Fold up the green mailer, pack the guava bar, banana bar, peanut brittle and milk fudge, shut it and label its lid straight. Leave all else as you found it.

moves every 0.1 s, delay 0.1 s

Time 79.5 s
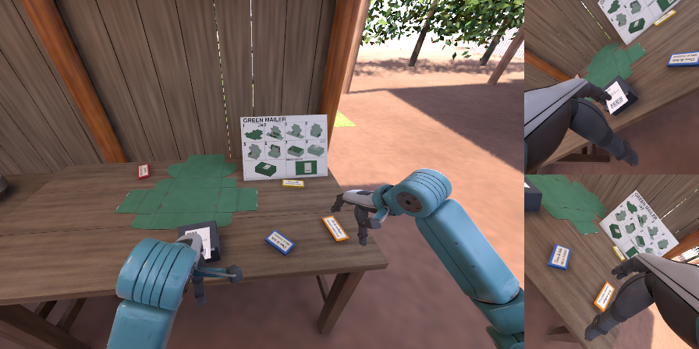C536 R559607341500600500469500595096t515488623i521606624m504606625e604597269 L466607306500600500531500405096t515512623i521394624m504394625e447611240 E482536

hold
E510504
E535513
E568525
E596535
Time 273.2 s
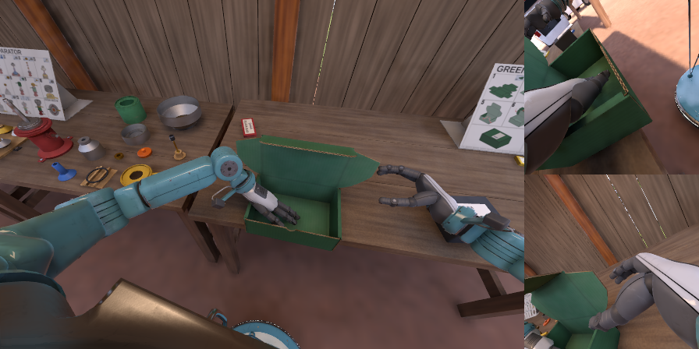C550 R575599325407520531531500595078t515500625i521593626m504593625e625568221 L500638323491599494401492512030t556396574i527356597m504346602e418589298 E520550

R457508505
R467504493
R485502480500500500500
R490502474
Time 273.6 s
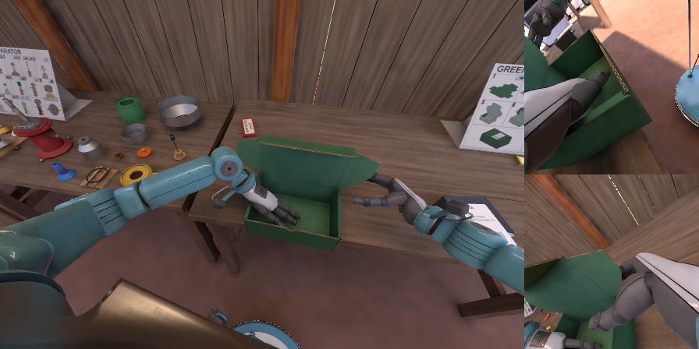C550 R562603326407521530534517593078t515500625i521593626m504593625e624567225 L500638322491599494401492512030t556396574i527356597m505346602e418589298 E520550

R484503476
R477502484500500500500m500495500 Lm496525520
R472499493500501500500i501498500
R470497503500503501500m500494500
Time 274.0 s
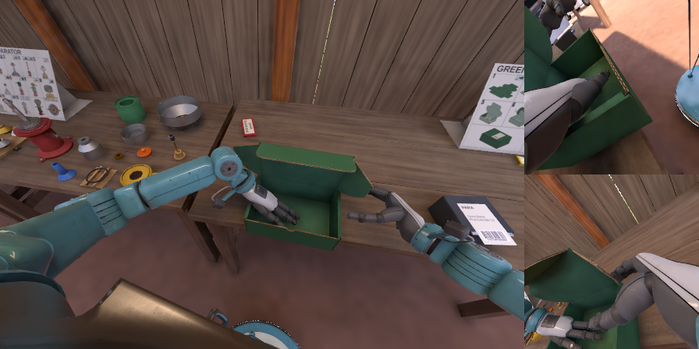C550 R555604316408521532535517592081t515500625i521596625m504597625e624571218 L500638323491599494401492512030t556396574i527356597m505346602e418589298 E520550

R470497511500505501500i501497500 Lm496525520
R473498518500507500500i501495501m500499501
R477498523501507500500i501495501m500501500
R485500528501505500500i500497501m500502500 Lm496524519
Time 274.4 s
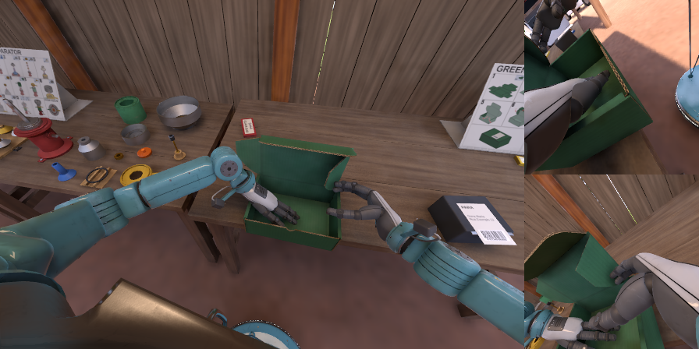C550 R545603318410521538541517589078t515500625i521595625m504591625e618579221 L500637323491599494401492512030t556396574i527356597m504347603e418589298 E520550

R493502529500504500500
R497502520i500501500
R499502506500499500500i500502500
R500502486500494500500m500503500
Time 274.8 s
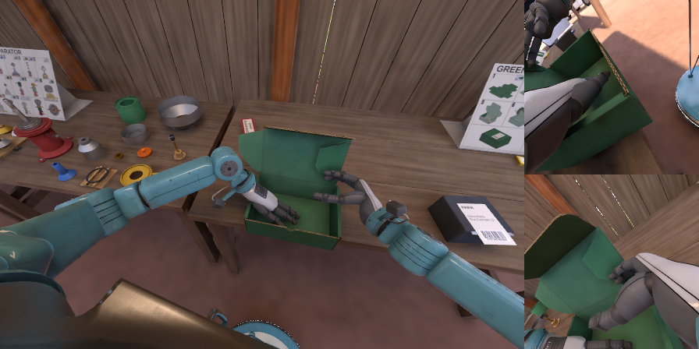C550 R540603329413521545548517586076t515500625i521591626m504591625e613585228 L500637323491599494401492512030t556396574i527356597m503347602e418589298 E520550

R500502469500489500500
R500502460500488501500i500501499 Lm498524519
R501502457500491501500
R501502456500495500500
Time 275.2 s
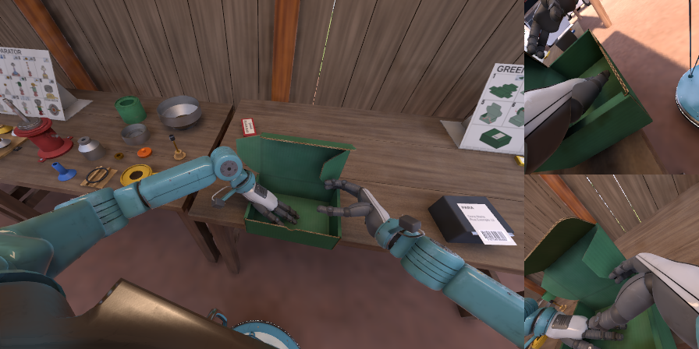C550 R540603320409521536540517590078t515500625i521592626m504594625e618580222 L500637323491599494401492512030t556396574i527356597m503347602e418589298 E520550

R501501460 Lm498523518
R501500475m500499500
hold
Lm499523519
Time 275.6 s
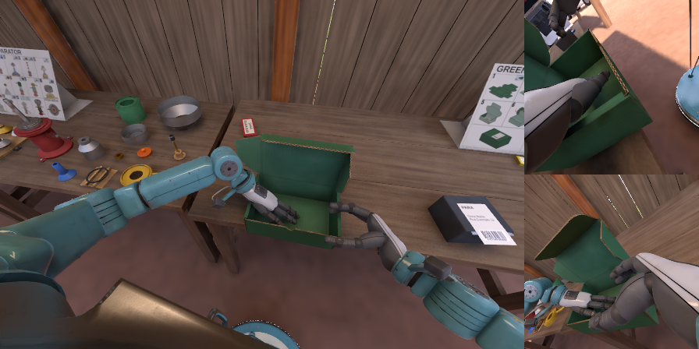C550 R541603301407521531535517592078t515500625i521593625m504594625e620578208 L500638323491599494401492511030t556396574i527356597m503347602e418589298 E520550

Lm499524519
hold
Lm499524520
L497507498
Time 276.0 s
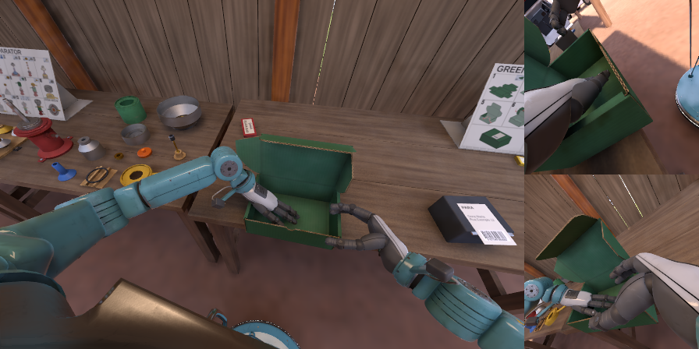C550 R541603301407521531534517593078t515500625i521593625m504593625e620578208 L500638323491599494401492511030t556396574i527356597m504347602e418589298 E520550

L502496497
L507487496
R500500500 L509481496
R496501502499502493500 L501481497496495498500
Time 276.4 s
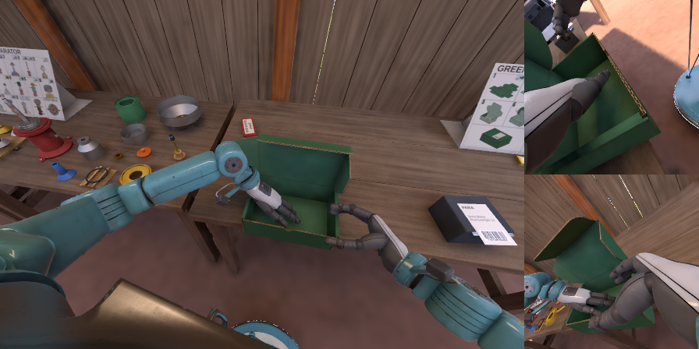C550 R541603301407521531534517592078t515500625i521593625m504593625e620578208 L501634322487599493401488511024t556396574i527356597m503358613e420588300 E520550

R489502506499507479500e500499522 L486484497489485482500m501499499
R483502510499507467500e496501540 L473488497483477470500m501484488
R481502512498503460500e491501555 L469487497480475467500m501479483
R483503514495496458500e485496565 L468483497477473470500m501484486
